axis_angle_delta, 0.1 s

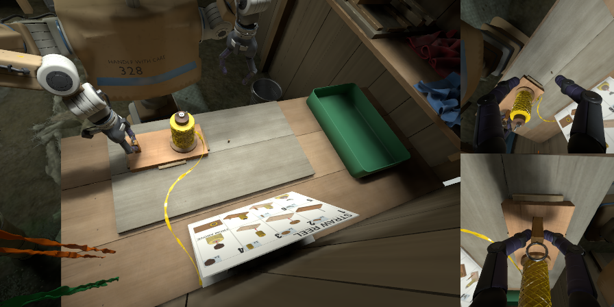R 320 -132 900, 2 24 -97, -99 12 1, 13, tips 0 -15 146, 0 15 146. L 279 242 1073, 0 0 -100, 81 59 0, 60, tips 0 39 146, 0 -38 147. Base. Camera 743 -82 1558, -36 33 -87, 42 89 16

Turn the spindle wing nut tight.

right position: 0.0 0.0 -0.4; rotation: 0.01 -1.00 0.08 0.1; gripper: 0.1; thumb: 0.0 2.2 -1.1; index: 0.0 -3.2 -1.8
left position: 0.0 0.0 0.0; rotation: -0.23 -0.51 -0.83 0.1; index: 0.0 -0.1 -0.1
base: 0.0 0.0 0.0
